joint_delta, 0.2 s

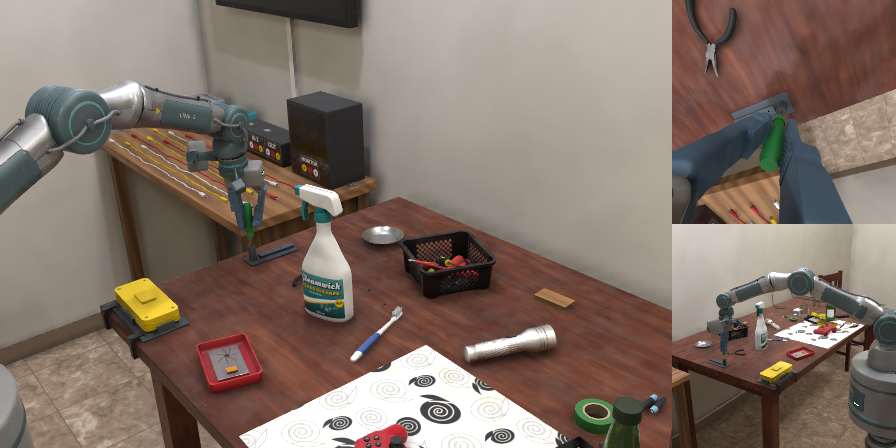R joints 30 60 52 2 61 -31, 699 -377 99, 12 -4 -99, -1 100 -4, 17. Torso joints 108. Base. Camera -763 -755 780, 90 11 -42, 9 -99 -5

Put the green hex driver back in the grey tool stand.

R500504507500489499483 B500500500
